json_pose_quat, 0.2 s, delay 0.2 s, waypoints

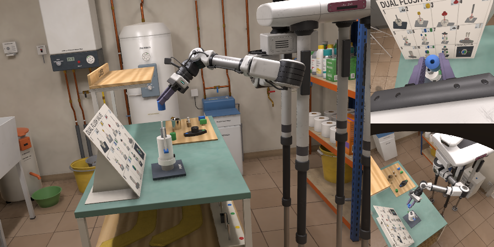R 677 217 288, 72 23 -65, 30 -95 0, 29. Base. Camera 483 1548 572, 8 -96 -28, -99 -5 -10
{"arm": {"position": [0.677, 0.217, 0.288], "rotation": [0.063, -0.898, -0.137, -0.413], "gripper": 0.029}, "base": [0.000, 0.000, 0.000]}

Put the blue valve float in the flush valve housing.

{"arm": {"position": [0.667, 0.287, 0.261], "rotation": [0.064, -0.897, -0.144, -0.413], "gripper": 0.025}}
